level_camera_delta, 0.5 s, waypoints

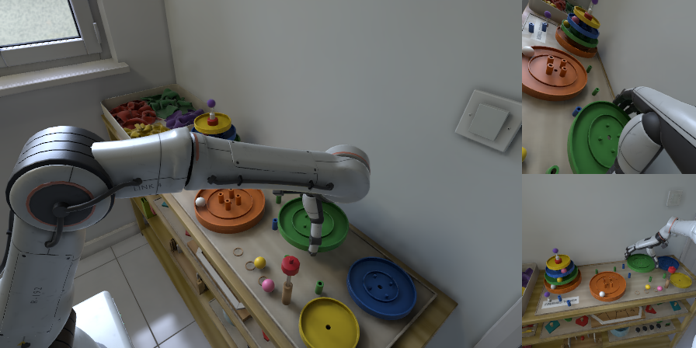R 137 580 558, 1 100 0, 3 0 100, 136, tips 22 -30 166, 30 165 165, 5 167 166, -18 164 164, -40 158 138. Base. Camera 663, 1 61 79, 100 -2 0

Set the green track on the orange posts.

R400480560500535500500t500520507i500489504m500492502r500496502l500500500 B499500500
